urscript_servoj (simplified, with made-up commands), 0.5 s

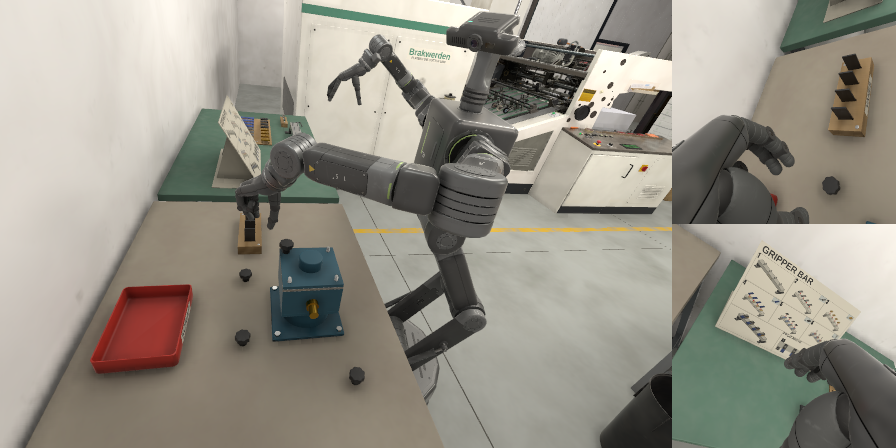R joints 120 91 -81 124 -89 91 -146, 332 -385 365, 0 0 -100, 100 0 0, 96, tips 15 -12 123, 21 106 124, 4 106 125, -13 107 122, -28 104 102. L joints 111 65 -112 96 103 -49 -9, 507 309 220, 0 1 -100, -81 59 0, 40, tips 15 -19 125, 23 -74 125, 6 -74 125, -10 -40 66, -22 -39 59. Torso joints 385. Base. Camera 373 945 641, -5 -84 -54, -99 -2 13
right: servoj([2.0921, 1.5832, -1.4157, 2.1717, -1.5524, 1.5960, -2.5530])
right: rq_move(0)
right: set_thumb([0.015, -0.012, 0.123])
right: set_index([0.021, 0.106, 0.124])
right: set_middle([0.004, 0.106, 0.125])
right: set_ring([-0.013, 0.107, 0.122])
right: set_little([-0.028, 0.104, 0.102])
left: servoj([1.9351, 1.1343, -1.9586, 1.6778, 1.8047, -0.8617, -0.1568])
left: rq_move(149)
left: set_thumb([0.015, -0.019, 0.125])
left: set_index([0.023, -0.074, 0.125])
left: set_middle([0.006, -0.074, 0.125])
left: set_ring([-0.010, -0.040, 0.066])
left: set_little([-0.022, -0.039, 0.059])
set_torso([0.385])
set_base([0.000, 0.000, 0.0000])

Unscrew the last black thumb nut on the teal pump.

right: servoj([2.0905, 1.5850, -1.4171, 2.1735, -1.5539, 1.5933, -2.5532])
left: servoj([1.6416, 1.0198, -1.5904, 1.3029, 2.2150, -1.4373, -1.3147])
left: set_thumb([0.015, -0.020, 0.125])
left: set_little([-0.021, -0.039, 0.059])
set_torso([0.386])
set_base([0.000, 0.000, 0.0001])
